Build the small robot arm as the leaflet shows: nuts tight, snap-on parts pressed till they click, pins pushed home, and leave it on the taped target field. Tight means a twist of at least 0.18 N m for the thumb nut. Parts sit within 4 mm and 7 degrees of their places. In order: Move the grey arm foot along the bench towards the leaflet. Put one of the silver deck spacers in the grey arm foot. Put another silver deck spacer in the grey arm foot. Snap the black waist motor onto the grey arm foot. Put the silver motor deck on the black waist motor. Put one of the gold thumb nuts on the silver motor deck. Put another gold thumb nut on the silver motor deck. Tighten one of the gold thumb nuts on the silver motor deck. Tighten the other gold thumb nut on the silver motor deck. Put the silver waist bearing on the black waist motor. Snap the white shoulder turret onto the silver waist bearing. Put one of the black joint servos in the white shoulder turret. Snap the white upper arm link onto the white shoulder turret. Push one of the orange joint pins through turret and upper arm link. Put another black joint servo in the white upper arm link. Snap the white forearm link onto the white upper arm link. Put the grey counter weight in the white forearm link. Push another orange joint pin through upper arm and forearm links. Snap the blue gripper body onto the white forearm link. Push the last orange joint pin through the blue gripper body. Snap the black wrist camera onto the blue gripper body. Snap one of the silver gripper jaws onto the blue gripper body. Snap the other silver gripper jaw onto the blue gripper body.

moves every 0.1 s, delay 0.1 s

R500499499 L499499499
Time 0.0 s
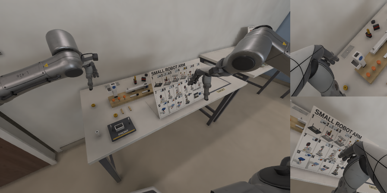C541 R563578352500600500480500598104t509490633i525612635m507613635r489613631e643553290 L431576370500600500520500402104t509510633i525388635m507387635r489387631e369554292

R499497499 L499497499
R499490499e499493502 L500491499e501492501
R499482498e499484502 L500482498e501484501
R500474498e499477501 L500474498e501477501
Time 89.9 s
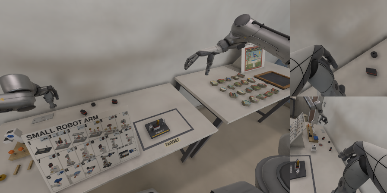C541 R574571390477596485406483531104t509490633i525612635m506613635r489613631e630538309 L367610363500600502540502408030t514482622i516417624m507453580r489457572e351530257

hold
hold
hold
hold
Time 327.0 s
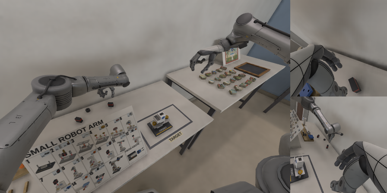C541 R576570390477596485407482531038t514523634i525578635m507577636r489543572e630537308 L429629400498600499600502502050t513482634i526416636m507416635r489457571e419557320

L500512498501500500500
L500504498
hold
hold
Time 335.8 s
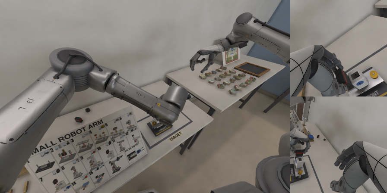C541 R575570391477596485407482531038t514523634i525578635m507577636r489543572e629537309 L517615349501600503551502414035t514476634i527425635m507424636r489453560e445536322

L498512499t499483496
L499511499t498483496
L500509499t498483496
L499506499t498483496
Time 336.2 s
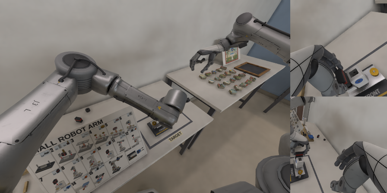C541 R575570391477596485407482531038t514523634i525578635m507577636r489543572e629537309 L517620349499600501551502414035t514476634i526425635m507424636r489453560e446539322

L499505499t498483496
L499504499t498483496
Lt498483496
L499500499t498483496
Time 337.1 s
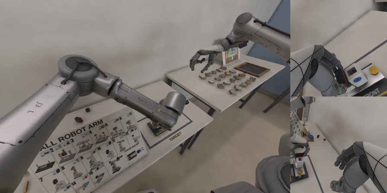C541 R575570391477596485407482531038t514523634i525578635m507577636r489543572e629537309 L517623349499600502551502414035t514476634i526425635m507424636r489453560e446542323

L500508499t498483496
L499505499t498483496
Lt498483496
Lt498483496
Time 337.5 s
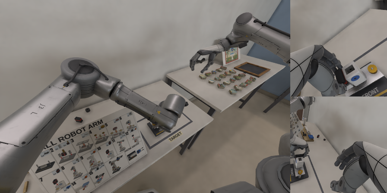C541 R575570391477596485407482531038t514523634i525578635m507577636r489543572e629537309 L517625350499600502551502414035t514476634i526425635m507425636r489453560e447544323

Lt497483496
Lt497483496
Lt498488498i499506499m500505499
Lt499497500i500502500m500502500
Lt500501500i500499500m500499500
hold
Li500499500m500499500
Lt500501500i500499500m500499500
Lt500503500i500496500m500496500
Lt499506500i500494500m500494500r500502504
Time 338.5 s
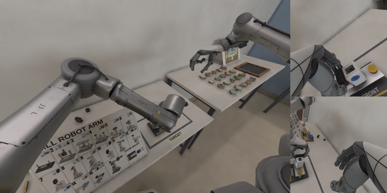C541 R575570391477596485407482531038t514523634i525578635m507577636r489543572e629537309 L517626350499600502551502414040t514478634i526423636m507422636r489453560e447544323

Lt499504500r500501505
Lt500501500r500501506
Lr500501506
hold
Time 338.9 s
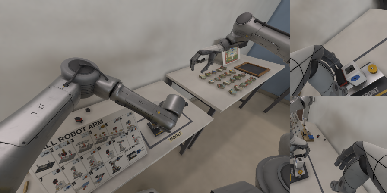C541 R575570391477596485407482531038t514523634i525578635m507577636r489543572e629537309 L517626350499600502551502414049t513482634i526417636m507417636r489455566e447544323

L500496499r500502504
L499485499
L496473500
L487464506
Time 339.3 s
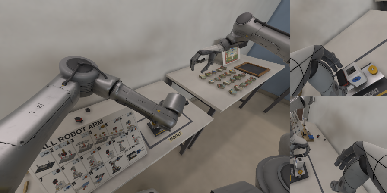C541 R575570391477596485407482531038t514523634i525578635m507577636r489543572e629537309 L516622349499600502551502414048t513482634i526417636m507417636r489457571e447543323

L475463514500499500500
L463469521e467477497
L455476526500498500500e462482496
L452482528e460490495
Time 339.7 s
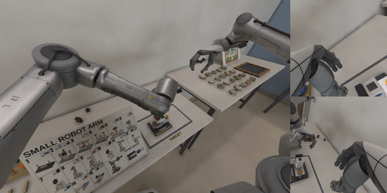C541 R575570391477596485407482531038t514523634i525578635m507577636r489543572e629537309 L505609356499600502552502415048t513482634i526417636m507417636r489457571e436534322

L451486528e459492493
L449488526500499501500
L448488523501498501500
L445489517501498500500
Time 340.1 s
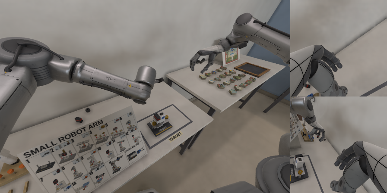C541 R576570391477596485407482531038t514523634i525578635m507577636r489543572e629537308 L485604368498600502554502416048t513482634i526417636m507417636r489457571e419529319

L444490510e457494484
L442490503500499500500e457493481
L442490498500498500500e457493478
L442491493500498500500e458495476
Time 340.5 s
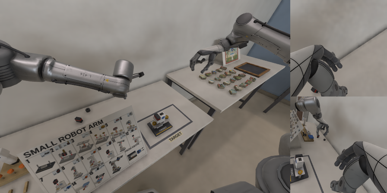C541 R576570390477596485407482531038t514523634i525578635m507577636r489543572e630537308 L463600372499600502555502417048t513482634i526417636m507417636r489457571e401526312

L443491489500498500500e458496473
L443491485e458495469
L444492483500498500500e459496466
L445492480e462496464
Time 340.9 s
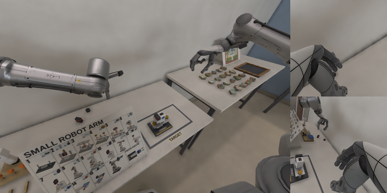C541 R576570391477596485407482531038t514523634i525578635m507577636r489543572e630537308 L439596368499600502557502418048t513482634i526417636m507417636r489457571e383524300

L446493478500498501500e463496461
L446493476e465497458
L446493475499498500500e468497456
L447493474e471497454
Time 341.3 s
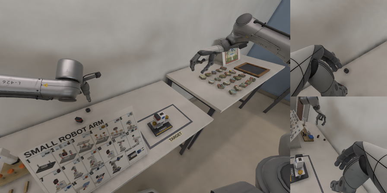C541 R576570391477596485407482531038t514523634i525578635m507577636r489543572e630537309 L417594359499600503559503419048t513482634i526417636m507417636r489457571e367522283

L447493472500498500500e473498451
L449495471500498500500e476500450
L449495471500498500500e480500450
L448496470
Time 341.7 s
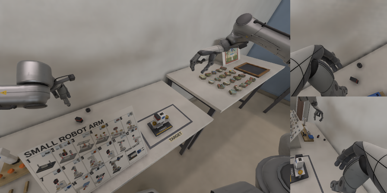C541 R576570391477596485407482531038t514523634i525578635m507577636r489543572e630537309 L396591348499600502561503421048t513482634i526417636m507417636r489457571e355521263

L449497469500498500500
L450499468
L451500469500498500500
L451502468
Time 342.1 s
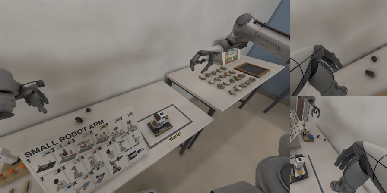C541 R576570391477596485407482531038t514523634i525578635m507577636r489543572e630537309 L376591336499600503562503422048t513482634i526417636m507417636r489457571e349522240

L452503467500498501500
L452505465
L453506465500499500500
L454508464500498500500
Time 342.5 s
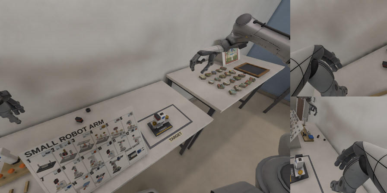C541 R576570391477596485407482531038t514523634i525578635m507577636r489543572e630537309 L356593322498600502564503423048t513482634i526417636m507417636r489457571e348523219

L456510463
L459512463
L463512466500499500500e508501472
L469512470e506504478
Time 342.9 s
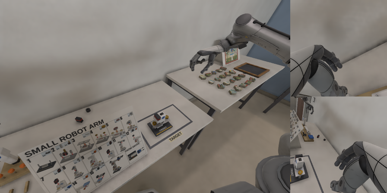C541 R576570391477596485407482531038t514523634i525578635m507577636r489543572e630537310 L338597308498600502565503424048t513482634i526417636m507417636r489457571e352522202

L476511475500499500500
L482509480
L487507485
hold
